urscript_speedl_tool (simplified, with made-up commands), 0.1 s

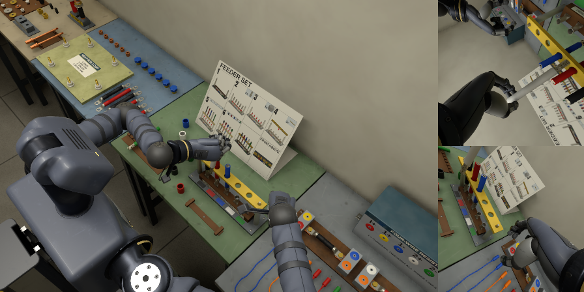R 165 1025 507, 0 100 0, 20 0 98, 50, tips 15 14 124, 24 79 125, 7 79 125, -10 40 66, -21 39 59. L 1 899 702, 36 32 88, -91 -10 41, 11, tips 16 -33 124, 24 -60 125, 7 -60 125, -10 -42 56, -22 -42 51. Base. Camera 2027, 0 80 60, 100 0 0

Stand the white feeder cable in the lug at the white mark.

right: speedl(in_tool([0.000, 0.000, 0.000, 0.00, 0.00, 0.00]), a=5)
right: rq_move(123)
right: set_thumb([0.000, 0.000, 0.000])
right: set_index([0.000, 0.000, 0.000])
right: set_middle([0.000, 0.000, 0.000])
right: set_ring([0.000, 0.000, 0.000])
right: set_little([0.000, 0.000, 0.000])
left: speedl(in_tool([-0.035, -0.131, -0.064, 0.24, -0.67, -0.16]), a=5)
left: rq_move(255)
left: set_thumb([0.000, 0.000, 0.000])
left: set_index([-0.003, 0.009, -0.006])
left: set_middle([0.000, 0.000, 0.000])
left: set_ring([-0.009, -0.017, -0.012])
left: set_little([0.000, 0.000, 0.000])
set_base([0.000, 0.000, 0.00])
